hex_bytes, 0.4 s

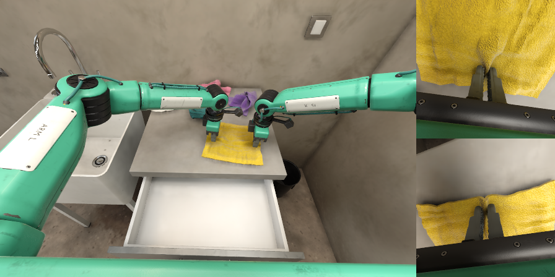R 199 573 479, 0 100 0, -16 0 -99, 8. L 24 573 509, 0 100 0, -17 0 -98, 7. Base. Camera 1458, 0 75 66, 100 0 0

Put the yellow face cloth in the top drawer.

8017F86E08038167FDFB37FC7FB6D6800800800FBB800800800
